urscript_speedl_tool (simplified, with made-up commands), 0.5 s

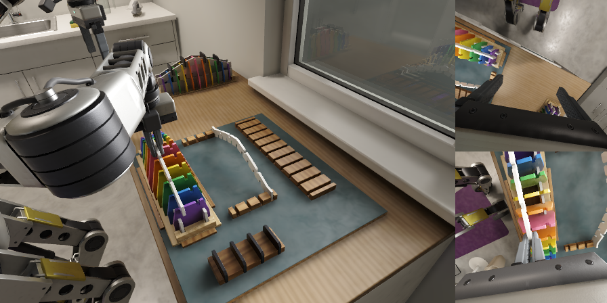R -182 374 498, 0 100 1, 89 0 46, 5. L -372 234 774, 0 100 0, -64 0 77, 110. Base. Camera 528, -3 61 79, 100 5 0

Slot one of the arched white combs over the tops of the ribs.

right: speedl(in_tool([-0.001, 0.000, 0.034, 0.01, -0.02, 0.00]), a=5)
right: rq_move(254)
left: speedl(in_tool([0.000, 0.000, 0.000, 0.00, 0.00, 0.00]), a=5)
left: rq_move(0)
set_base([0.000, -0.001, -0.001])
